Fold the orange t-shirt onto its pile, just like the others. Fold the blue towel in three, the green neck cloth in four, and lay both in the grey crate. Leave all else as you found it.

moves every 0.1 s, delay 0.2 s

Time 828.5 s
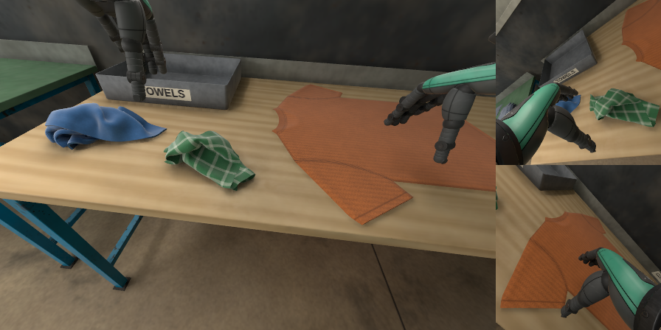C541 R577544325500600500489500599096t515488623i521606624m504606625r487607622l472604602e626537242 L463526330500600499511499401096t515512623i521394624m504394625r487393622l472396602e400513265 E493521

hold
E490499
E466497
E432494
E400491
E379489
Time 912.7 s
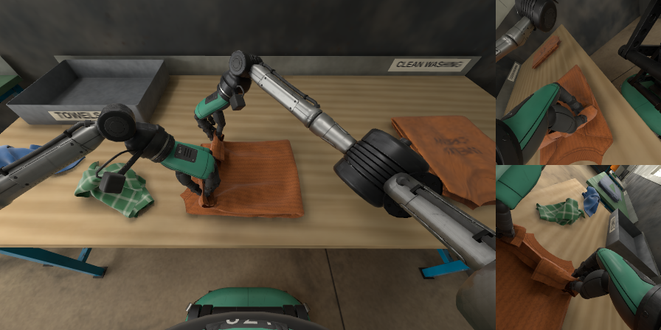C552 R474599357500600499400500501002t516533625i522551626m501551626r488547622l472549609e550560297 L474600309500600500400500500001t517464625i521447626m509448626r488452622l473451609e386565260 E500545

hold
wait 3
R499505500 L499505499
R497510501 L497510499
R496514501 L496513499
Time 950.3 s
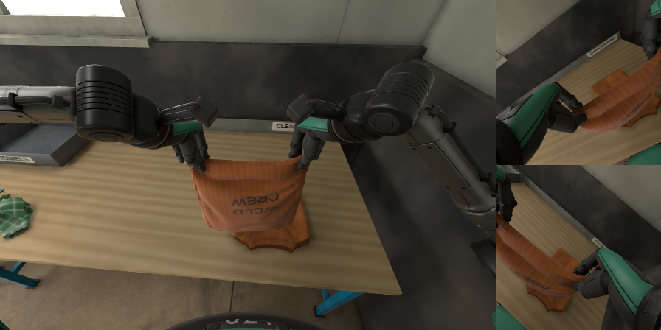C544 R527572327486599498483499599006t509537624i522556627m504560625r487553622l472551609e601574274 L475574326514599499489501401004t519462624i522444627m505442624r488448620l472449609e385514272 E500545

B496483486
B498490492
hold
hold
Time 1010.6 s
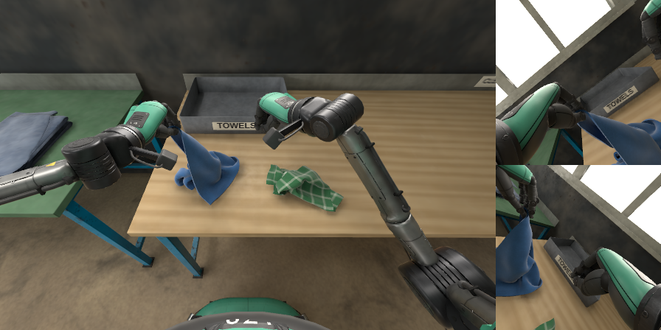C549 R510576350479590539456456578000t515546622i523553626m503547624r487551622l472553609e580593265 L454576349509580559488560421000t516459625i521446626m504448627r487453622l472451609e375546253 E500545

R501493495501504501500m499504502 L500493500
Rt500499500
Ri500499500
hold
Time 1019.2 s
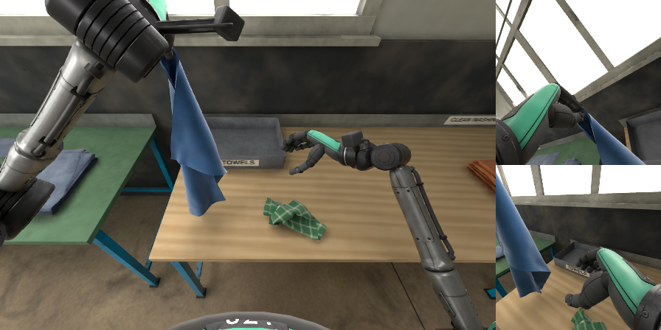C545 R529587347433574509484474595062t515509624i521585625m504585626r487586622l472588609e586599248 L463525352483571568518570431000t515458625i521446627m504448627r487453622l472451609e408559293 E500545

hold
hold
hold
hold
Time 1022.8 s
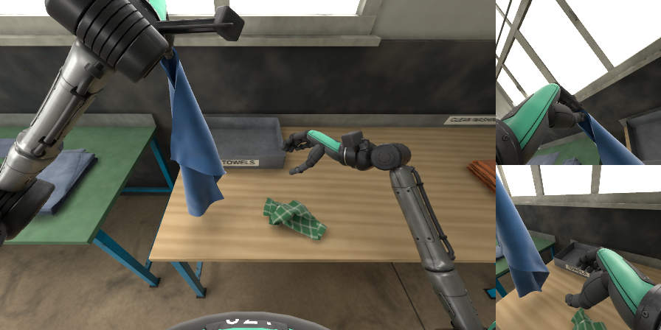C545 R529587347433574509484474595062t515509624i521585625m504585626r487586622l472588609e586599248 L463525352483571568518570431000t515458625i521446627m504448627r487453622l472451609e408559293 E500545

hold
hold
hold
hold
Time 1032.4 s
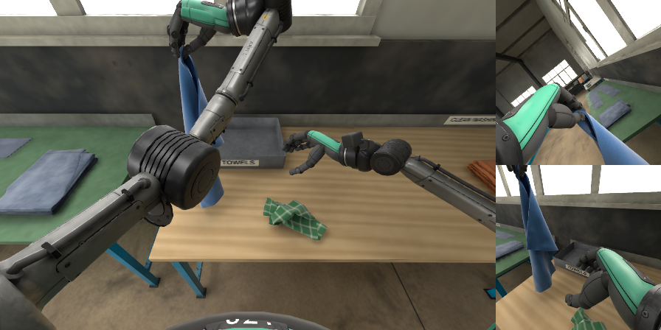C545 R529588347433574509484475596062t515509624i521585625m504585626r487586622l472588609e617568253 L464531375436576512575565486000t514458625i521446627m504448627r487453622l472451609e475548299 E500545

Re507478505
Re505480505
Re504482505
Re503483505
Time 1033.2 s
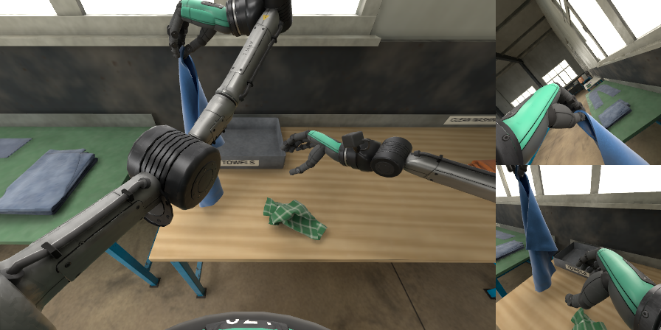C545 R529588347433574509485475596062t515509624i521585625m504585626r487586622l472588609e622550258 L464531375436576512575565486000t514458625i521446627m504448627r487453622l472451609e475548299 E500545

R501499500e501487503
Re501487503
R500500499501499499500e500487504
R500500499501500500500t500504500i500496500m500496500r500496500l500496500e500492502
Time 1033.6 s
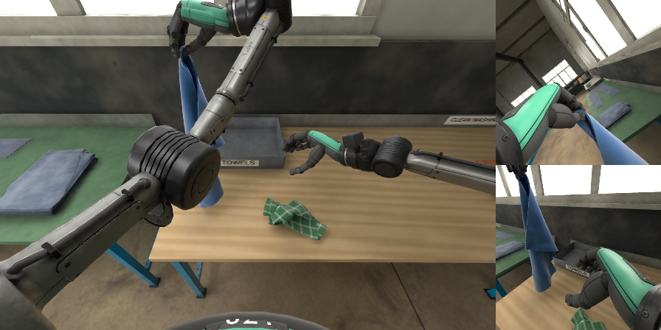C545 R529588347433574509485475596062t515509624i521585625m504585626r487586622l472588609e623542260 L464531375436576512575565486000t514458625i521446627m504448627r487453622l472451609e475548299 E500545

R499502499501503502500t500509500i500491500m500490500r500490500l500490500e501501498
R499504498502505503500t500505500i500497500m500498500r500494500l500494500
R499504497503505504500t500499500i500499500m500499500r500499500
R499505498504506504500t500503500i500496500m500495500r500497500l500497500
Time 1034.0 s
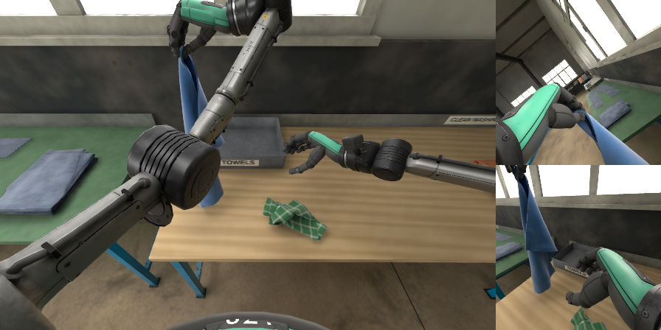C545 R529588346432573512488473596050t515514625i521579625m504579626r487579622l473581609e623541260 L464531375436576511575565486000t514458625i521446627m504448627r487453622l472451609e476548299 E500545

R498505498504507505500m500494500r500496500l500496500
R497504498504508506500t500505500i500495500
R497504498505509506500t500508499i500495499m500497499
R496505498505509506500t499500500i500499500m500499500
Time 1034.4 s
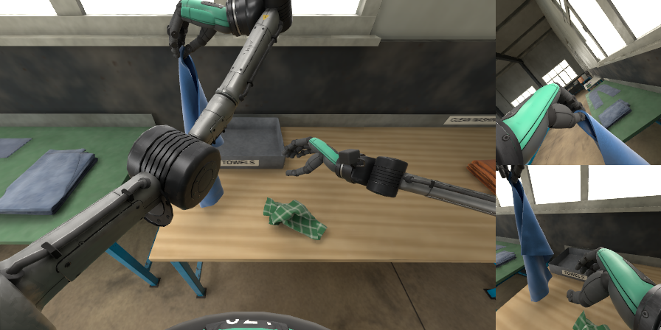C545 R528590346429567522499468595043t515517625i521575625m504575626r487575622l472577609e623549257 L464531375436576511575565486000t514458625i521446627m504448627r487453622l472451609e475548299 E500545

R495505498505509506500t499500500
R494505498505509507500m500501500e493524493
R493504497506510507500
R491504497506511507500
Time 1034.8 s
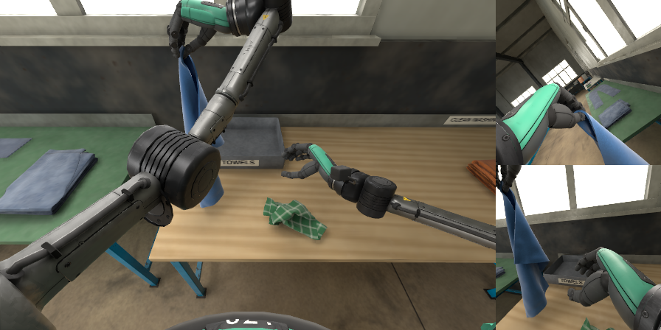C545 R526592346428559536514461591039t515519624i521574625m504574626r487575622l472577609e621559252 L464531375436576511575565486000t514458625i521446627m504448627r487453622l472451609e475548299 E500545

R490504497506511507500
R489504498506510507500
R489503498506511507500
R488503498506511508500
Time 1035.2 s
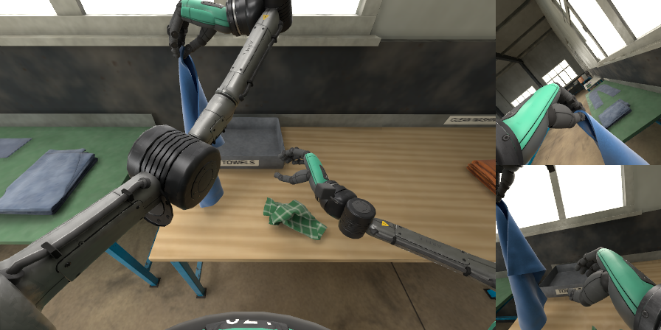C545 R523593345429547552533456584039t515520624i521574625m504574625r487575622l472577609e616571249 L464531375436576511575565486000t514458625i521446627m504448627r487453622l472451609e475548299 E500545

R486502498506511508500e475530496
R485502498506511508500
R485502498506512508500
R484502497506512507500
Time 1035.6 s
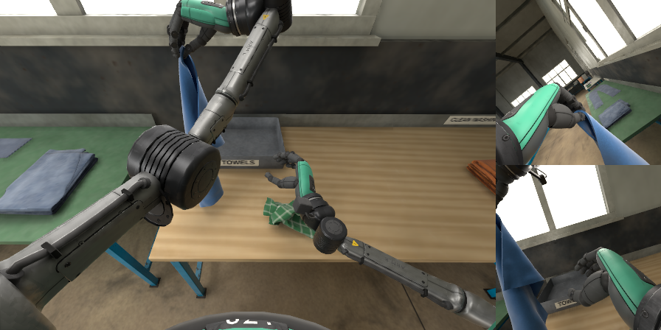C545 R517594346435532569553454571039t515520624i521574625m504574625r487575622l472577609e604588246 L464530375436576512575565486000t514458625i521446627m504448627r487453622l472451609e475548299 E500545

R483501498506511507500
R483501498506511508500
R483501498506511508500
R483501498506511507500
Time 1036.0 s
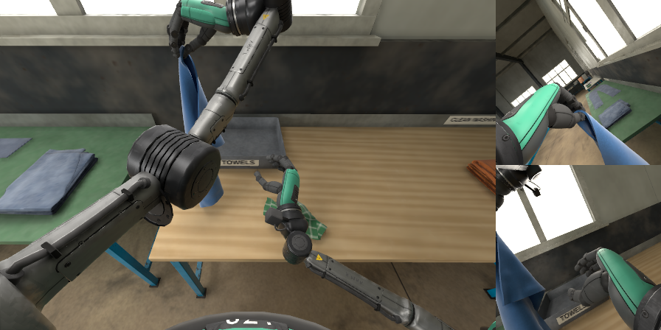C545 R511594345446519582570455556039t515520624i521574625m504574625r487575622l472577609e589599245 L464530375436576512575565486000t514458625i521446627m504448627r487453622l472451609e476548299 E500545

R482500499504510505500
R481498500503508503500
R478497499501507501500
R476496499500507500500e470504509
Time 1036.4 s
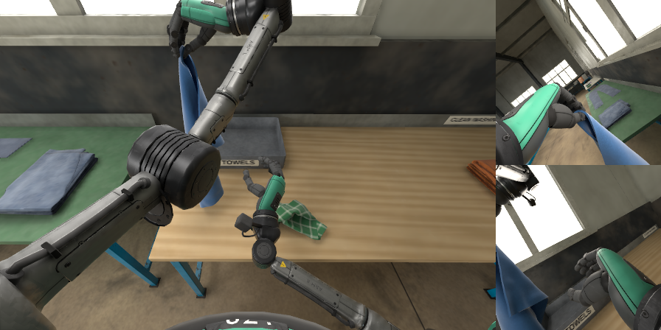C545 R504594345458509590580458542039t515520624i521574625m504574625r487575622l472577609e574604246 L464530375436576512575565486000t514458625i521446627m504448627r487453622l472451609e476548299 E500545

R475494500500506500500e472501514
R474493500500506500500e470501512
R472493500500505500500
R472493500500505500500
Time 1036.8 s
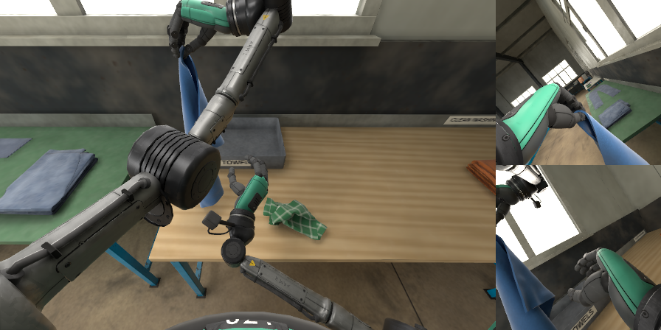C545 R495593345466509594584458535039t515520624i521574625m504574625r487575622l472577609e564606249 L464531375436576512575565486000t514458625i521446627m504448627r487453622l472451609e476548299 E500545

R473493500500505500500
R474492499500505500500e472493513
R476492499500504500500e477491519
R478493500500504500500e480490519
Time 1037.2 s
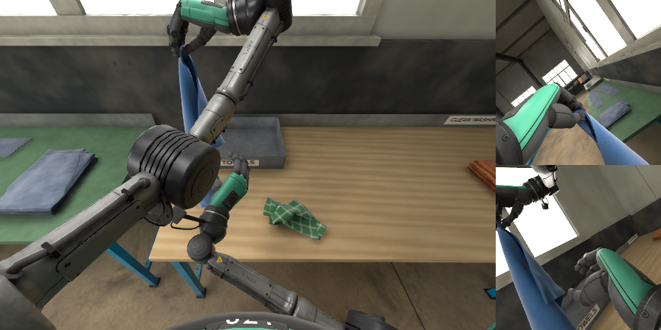C545 R483590346474509596586458528039t515520624i521574625m504574625r487575622l472577609e549605252 L464530375436576511575565486000t514458625i521446627m504448627r487453622l472451609e476548299 E500545

R480495501500503500500e481490518
R484495501500503500500e485491515
R491497500e492495508
L500499499
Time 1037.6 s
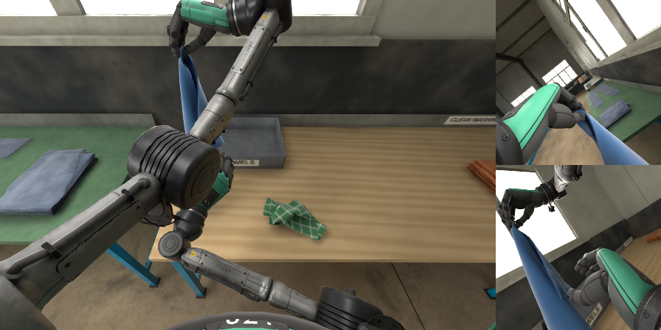C545 R474587346479508597588458522039t515520624i521574625m504574625r487575622l472577609e540601260 L464531375436576512575565486000t514458625i521446627m504448627r487453622l472451609e476548299 E500545

hold
hold
hold
hold
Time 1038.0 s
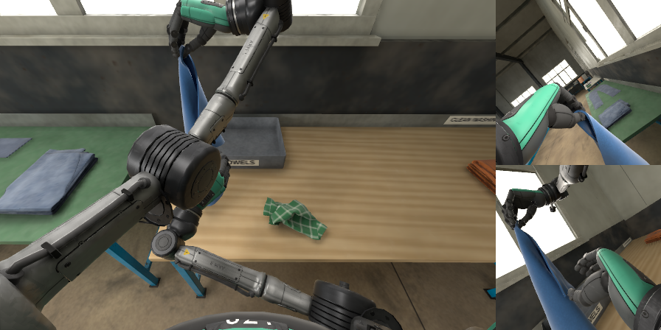C545 R473587346480509598588458522039t515520624i521574625m504574625r487575622l472577609e537599263 L464530375436576512575565486000t514458625i521446627m504448627r487453622l472451609e476548299 E500545

hold
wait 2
Re503497507
Re507492520
Re509487528
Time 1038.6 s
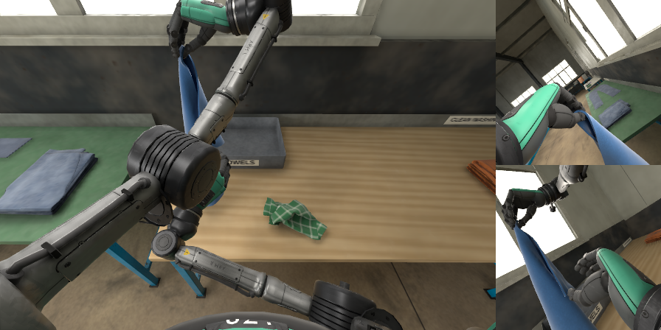C545 R473587346480509598588458522039t515520624i521574625m504574625r487575622l472577609e537600262 L464530375436576511575565486000t514458625i521446627m504448627r487453622l472451609e476548299 E500545

Re508484530
Re507482529
Re505481528
R499500502t500498500i500502500m500502500r500502500l500502500e501482523
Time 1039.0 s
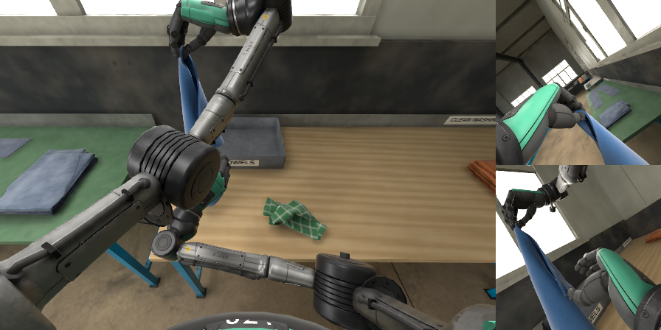C545 R473587346480509598588458522039t515520624i521574625m504574625r487575622l472577609e541595273 L464531375436576512575565486000t514458625i521446627m504448627r487453622l472451609e475548299 E500545

R496500505e496487514
R492500508e491491506
R489500510e488494502
R489500512
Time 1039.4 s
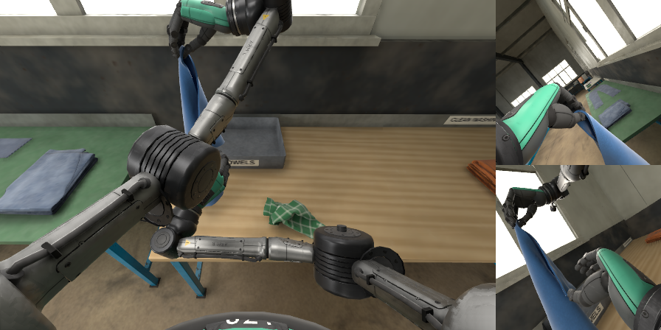C545 R472587347480509598588458522042t514518624i521575625m504576625r487576622l472578609e541588282 L464530375436576512575565486000t515458625i521446627m504448627r487453622l472451609e475548299 E500545

R491500513
R493500515500499500500
R496501516
R498501516
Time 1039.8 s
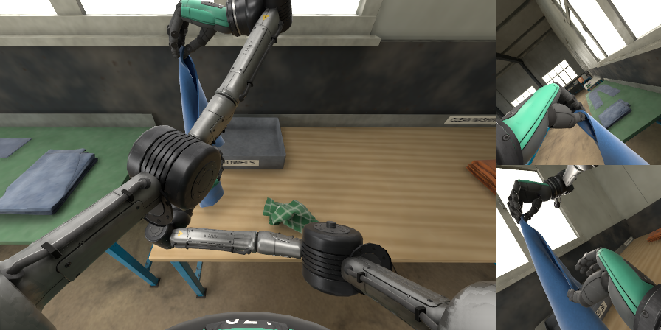C545 R467588354480509598588458522043t514518624i521576625m504576625r487577622l472579609e535585283 L464531375436576512575565486000t515458625i521446627m504448627r487453622l472451609e476548299 E500545

R498501515
R499501514
R499501512
R500500509
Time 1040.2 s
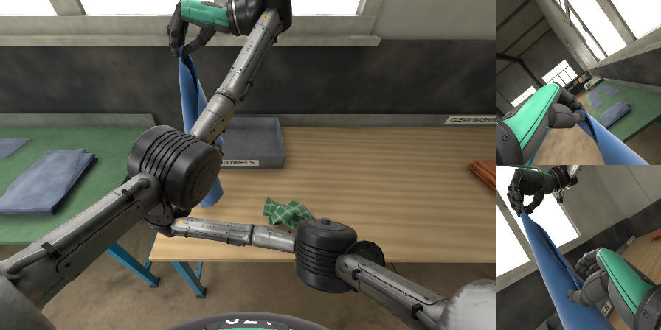C545 R466588361480508598588458522043t514518624i521576625m504576625r487577622l472579609e532583284 L464531375436576512575565486000t515458625i521446627m504448627r487453622l472451609e476548299 E500545

hold
hold
hold
hold
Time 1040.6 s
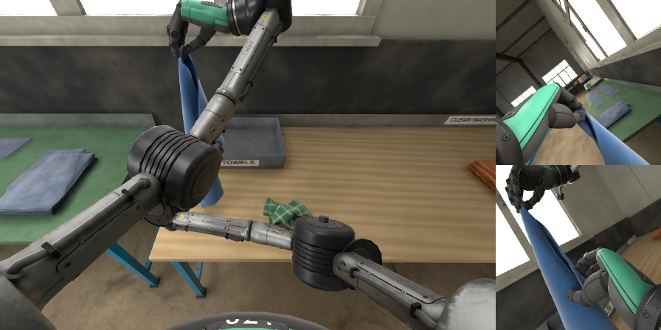C545 R466588363480509597588458522043t514518624i521576625m504576625r487577622l472579609e531582284 L464531375436576512575565486000t515458625i521446627m504448627r487453622l472451609e476548299 E500545

hold
R499500499
hold
hold
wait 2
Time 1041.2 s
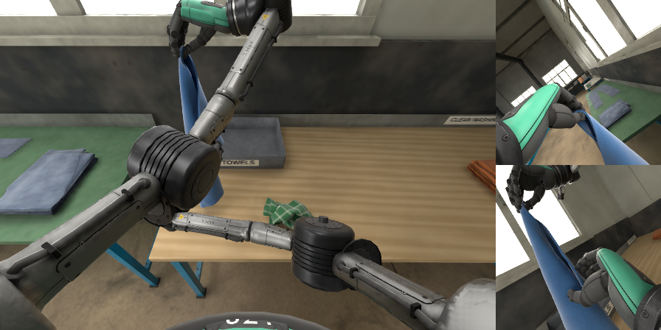C545 R466588363480509597588458522043t514518624i521576625m504576625r487577622l472579609e531582284 L464531375436576511575565486000t515458625i521446627m504448627r487453622l472451609e476548299 E500545

Rt501505500i500495500m500496500r500495500l500496500
Rt501506500m500495500
Ri500495500m500495500r500495500l500495500
Rt500504500i500495500m500495500r500495500l500495500
Rt500504500i500495500m500495500r500495500l500495500
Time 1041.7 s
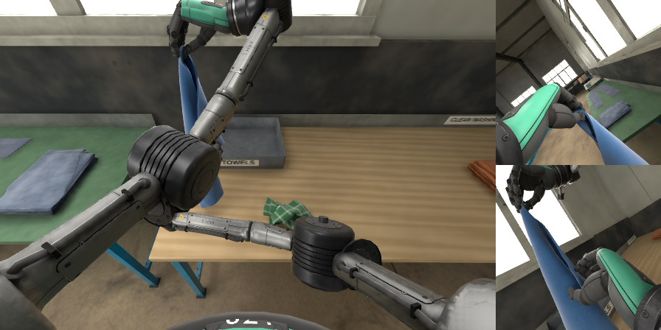C545 R466588363480509597588458522034t515522624i521571625m504572625r487572622l472575609e531582284 L464531375436576512575565486000t515458625i521446627m504448627r487453622l472451609e476548299 E500545

Rt500504500i500495500m500495500r500495500l500495500
Rt500504500i500494500m500495500r500495500l500495500
Rt500504500i500494500m500495500r500495500l500495500
Rt500505500i500494500m500495500r500495500l500495500
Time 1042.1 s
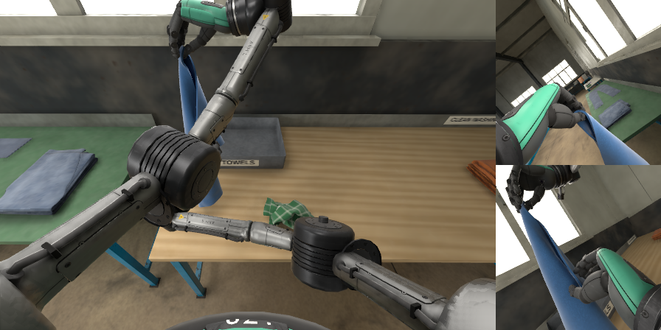C545 R466588363480509597588458522023t515527624i521565626m504566625r487566622l472568609e531582284 L464531375436576512575565486000t515458625i521446627m504448627r487453622l472451609e476548299 E500545

Rt500505500i500494500m500495500r500495500l500494500
Rt499505500i500494500m500495500r500495500l500494500
Rt499505500i500494500m500495500r500495500l500494500
Rt500505500i500493500m500495500r500495500l501494500
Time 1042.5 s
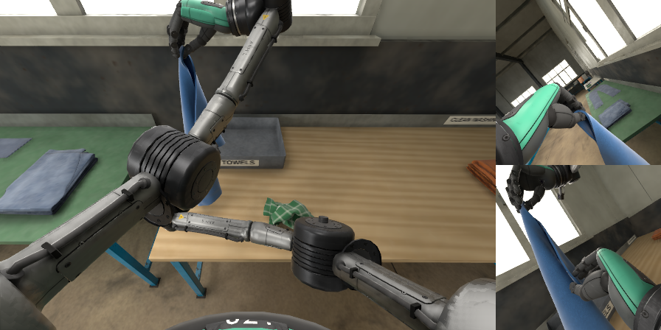C545 R466588363480509597588458522011t516533625i521557626m504559625r487559622l472561609e531582284 L464531375436576512575565486000t515458625i521446627m504448627r487453622l472451609e476548299 E500545

Rt500505500i500493499m500495500r500494500l501494500
Rt500506500i500493498m500495500r500494500l500494500
Rt500507499m500495500r500494500l500494500
Rt500508499i500497499m500494500r500495500
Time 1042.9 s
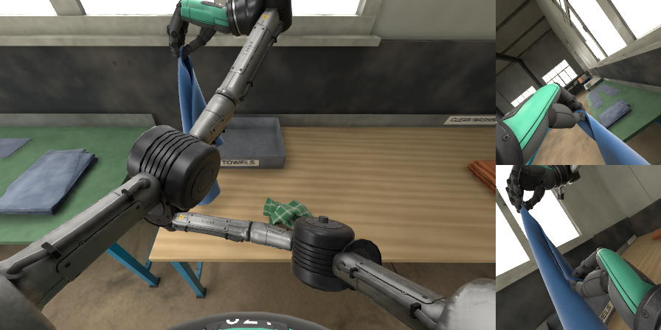C545 R466588363480509597588458522001t515536625i521552626m504553626r487553622l473554610e531582284 L464531375436576511575565486000t515458625i521446627m504448627r487453622l472451609e476548299 E500545

Rt502515495i499491497m500497498
Rt503530487i498483493m501493495
Rt505541478i497475488m501489493
Rt505540478
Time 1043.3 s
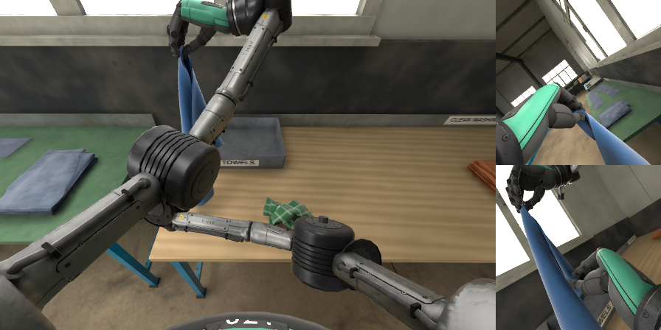C545 R466588363480509597588458522000t515538625i521552626m504551626r487547622l472549610e531582284 L464531375436576511575565486000t515458625i521446627m504448627r487453622l472451609e476548299 E500545

hold
hold
hold
hold
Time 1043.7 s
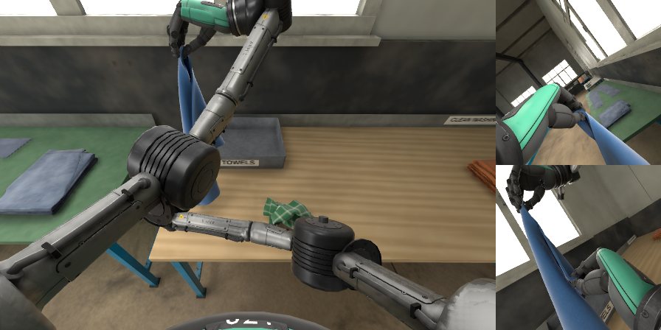C545 R466588363480509597588458522000t514541625i522551626m502550625r487547622l472549609e531582284 L464531375436576511575565486000t515458625i521446627m504448627r487453622l472451609e476548299 E500545

hold
hold
hold
hold
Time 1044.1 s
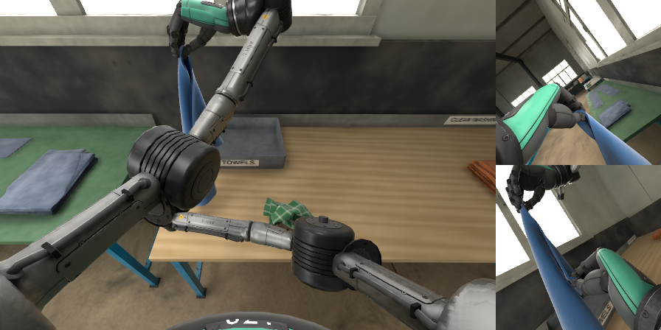C545 R466588363480509597588458522000t514541625i522551626m502550625r487547622l472549609e531582284 L464531375436576511575565486000t515458625i521446627m504448627r487453622l472451609e476548299 E500545

hold
hold
hold
hold
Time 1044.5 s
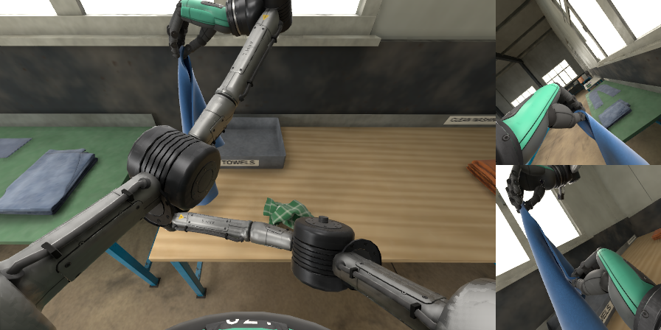C545 R466588363480509597588458522000t514541625i522551626m502550625r487547622l472549609e531582284 L464531375436576511575565486000t515458625i521446627m504448627r487453622l472451609e476548299 E500545

hold
hold
hold
hold
